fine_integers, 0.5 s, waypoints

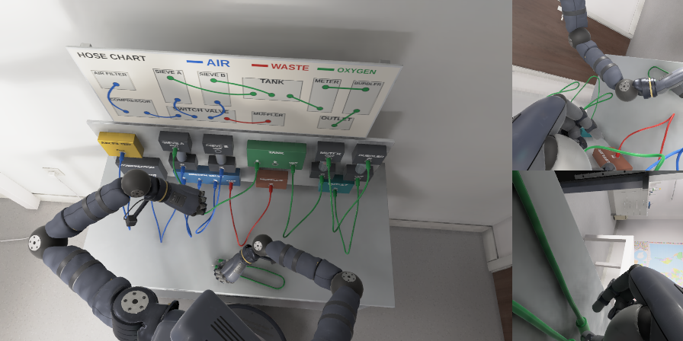R 297 139 23, -1 72 -70, -100 -1 0, 14, tips 15 26 124, 15 66 125, 6 43 75, -10 40 66, -21 39 60. L 406 225 371, 41 -7 -91, 17 99 0, 19, tips 15 -23 124, 15 -70 125, 7 -44 74, -10 -40 66, -21 -39 60. Base. Camera 106 -77 1442, 39 14 -91, 33 -94 -1
29668,13872,2288,-17589,17465,7444,1406,1485,2591,12416,1527,6644,12499,646,4350,7455,-985,4012,6598,-2134,3920,5966,40551,22498,37132,2303,27011,-517,1918,1547,-2287,12382,1487,-7030,12529,666,-4382,7390,-1007,-4016,6586,-2141,-3893,5968,0,0,0

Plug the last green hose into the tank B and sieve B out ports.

27749,13879,1536,-17620,17359,7560,1400,1555,2644,12415,1511,6684,12504,612,4340,7474,-992,4049,6648,-2098,3984,5937,40586,22476,37181,2304,27011,-520,1838,1544,-2359,12393,1460,-7012,12521,661,-4393,7412,-1012,-4028,6569,-2189,-3982,5872,-2,0,7
